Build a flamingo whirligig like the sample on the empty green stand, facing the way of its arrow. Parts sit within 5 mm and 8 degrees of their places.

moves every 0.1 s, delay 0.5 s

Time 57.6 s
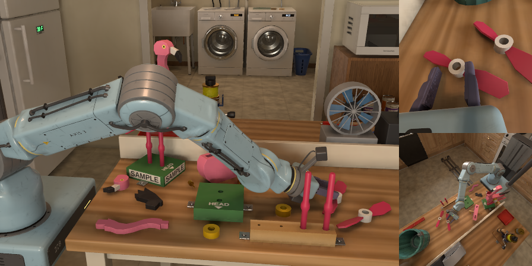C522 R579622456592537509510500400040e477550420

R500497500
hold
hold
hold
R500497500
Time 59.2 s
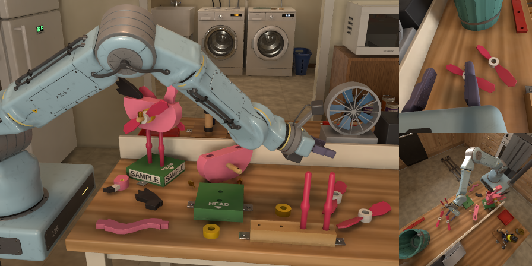C522 R576595455592537509510500400049e470527422

R500479500e500480500
R500480500e500481500
R500482500e501482500
R500485500e502483499
R500491500e503489499
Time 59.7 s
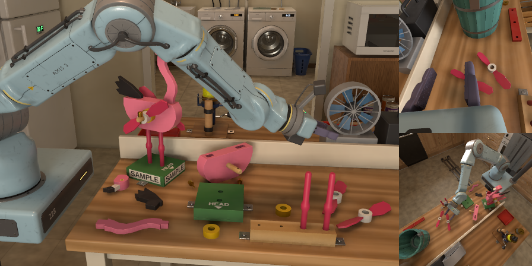C522 R576584455592537509510500400049e471516422

hold
hold
hold
hold
hold
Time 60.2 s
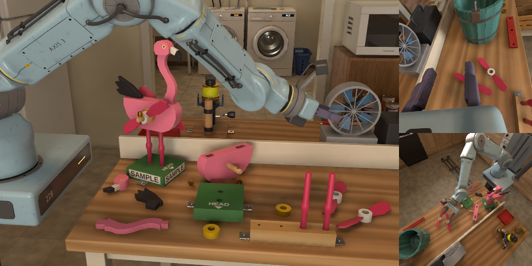C522 R576574455592537509510500400049e471505421

B500498500
B500489500
B500477500
B500464500
B500453500
B500445500
